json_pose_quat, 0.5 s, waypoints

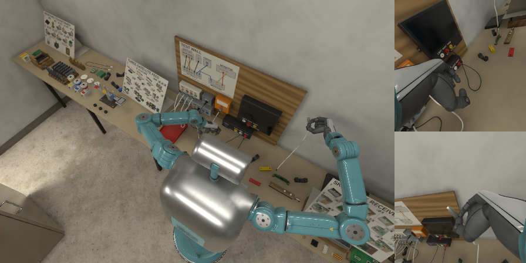R 489 -224 582, 16 79 -59, 98 -20 -1, 0, tips 17 38 106, 19 53 108, 6 46 63. L 413 202 185, -14 -23 -96, -84 54 0, 10, tips 17 -29 106, 18 -65 108, 6 -43 74. Base. Camera -270 -121 1418, 45 29 -84, 55 -83 1
{"right": {"position": [0.489, -0.224, 0.582], "rotation": [0.289, -0.693, -0.561, -0.348], "gripper": 0.000, "thumb": [0.017, 0.038, 0.106], "index": [0.019, 0.053, 0.108], "middle": [0.006, 0.046, 0.063]}, "left": {"position": [0.413, 0.202, 0.185], "rotation": [0.118, 0.476, -0.869, 0.066], "gripper": 0.010, "thumb": [0.017, -0.029, 0.106], "index": [0.018, -0.065, 0.108], "middle": [0.006, -0.043, 0.074]}, "base": [0.000, 0.000, 0.000]}

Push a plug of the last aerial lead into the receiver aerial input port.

{"right": {"position": [0.416, -0.239, 0.590], "rotation": [0.220, -0.791, -0.430, -0.374], "thumb": [0.021, 0.057, 0.094], "index": [0.023, 0.036, 0.096]}, "left": {"position": [0.414, 0.202, 0.184], "gripper": 0.011, "index": [0.017, -0.065, 0.107], "middle": [0.006, -0.044, 0.074]}, "base": [0.000, 0.001, 0.000]}
